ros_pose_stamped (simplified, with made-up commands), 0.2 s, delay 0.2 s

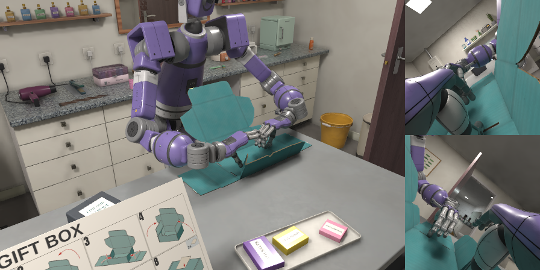R 485 -52 914, 7 74 -67, 6 67 74, 96, tips 16 -13 123, 21 106 124, 4 106 125, -13 107 122. L 418 76 866, 6 -57 -82, -8 82 -57, 44, tips 16 -21 120, 21 -80 125, 4 -80 125, -12 -81 122. Base. Camera 1214 -752 1467, -74 51 -44, 58 82 -3
right_pose: {position: {x: 0.4849, y: -0.0524, z: 0.9138}, orientation: {x: 0.043, y: 0.912, z: 0.406, w: 0.022}}
right_gripper: {position: 0.0960}
right_thumb: {thumb_x: 0.0165, thumb_y: -0.0133, thumb_z: 0.1227}
right_index: {index_x: 0.0209, index_y: 0.1057, index_z: 0.1242}
right_middle: {middle_x: 0.0042, middle_y: 0.1065, middle_z: 0.1253}
right_ring: {ring_x: -0.0127, ring_y: 0.1072, ring_z: 0.1216}
left_pose: {position: {x: 0.4181, y: 0.0760, z: 0.8664}, orientation: {x: -0.049, y: 0.953, z: -0.298, w: 0.019}}
left_gripper: {position: 0.0439}
left_thumb: {thumb_x: 0.0164, thumb_y: -0.0212, thumb_z: 0.1198}
left_index: {index_x: 0.0208, index_y: -0.0797, index_z: 0.1252}
left_middle: {middle_x: 0.0041, middle_y: -0.0804, middle_z: 0.1253}
left_ring: {ring_x: -0.0125, ring_y: -0.0811, ring_z: 0.1215}
base: {forward: 0.0000, left: 0.0000, turn_left: 0.000}

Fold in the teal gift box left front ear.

right_pose: {position: {x: 0.4813, y: -0.0595, z: 0.9163}, orientation: {x: 0.046, y: 0.912, z: 0.407, w: 0.022}}
right_thumb: {thumb_x: 0.0165, thumb_y: -0.0105, thumb_z: 0.1229}
right_index: {index_x: 0.0209, index_y: 0.1059, index_z: 0.1243}
right_middle: {middle_x: 0.0042, middle_y: 0.1067, middle_z: 0.1253}
right_ring: {ring_x: -0.0126, ring_y: 0.1066, ring_z: 0.1212}
left_pose: {position: {x: 0.4167, y: 0.0758, z: 0.8576}, orientation: {x: -0.048, y: 0.953, z: -0.300, w: 0.016}}
left_gripper: {position: 0.0639}
left_thumb: {thumb_x: 0.0173, thumb_y: -0.0018, thumb_z: 0.1217}
left_index: {index_x: 0.0213, index_y: -0.0800, index_z: 0.1253}
left_middle: {middle_x: 0.0041, middle_y: -0.0799, middle_z: 0.1254}
left_ring: {ring_x: -0.0125, ring_y: -0.0810, ring_z: 0.1215}
base: {forward: 0.0001, left: 0.0001, turn_left: 0.000}
